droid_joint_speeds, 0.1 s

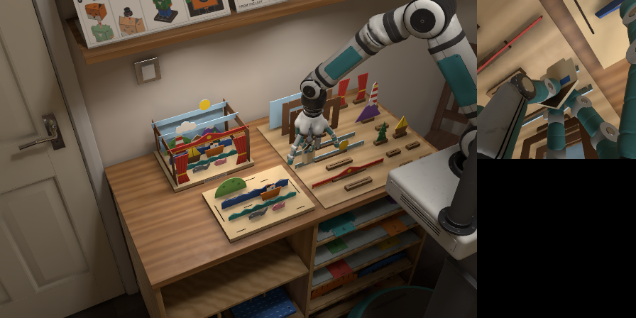R joints -30 30 111 -2 37 32, 497 245 148, 3 -1 -100, 100 0 3, 1, tips 0 -7 145, 89 -29 145, 6 7 147, -6 7 147, -89 -29 145. Torso joints 743. Base. Camera -556 977 1213, 69 -31 -66, -44 -90 -3

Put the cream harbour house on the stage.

[-0.41, 0.40, -0.64, 0.00, 0.25, 0.41, 1.00, 0.000, 0.000, 0.000, 0.000, 0.000, 0.000, 0.000, 0.000, 0.000, 0.000, 0.000, 0.000, 0.000, 0.000, 0.000, 0.000, 0.000, 0.000, 0.00]
